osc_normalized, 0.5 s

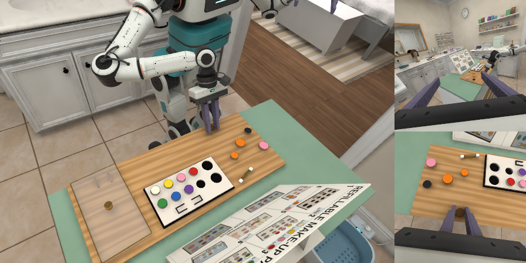R 424 -287 33, 40 -7 -92, -18 -98 0, 26. L 393 249 338, 49 -85 -19, -87 -49 -2, 128. Base. Camera 765 -779 706, -41 50 -76, 68 72 10

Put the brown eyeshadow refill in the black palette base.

[0.124, -0.172, 0.271, 0.000, 0.000, 0.000, 1.00, 0.000, 0.000, 0.000, 0.000, 0.000, 0.000, -1.00, 0.000, 0.000, 0.000]
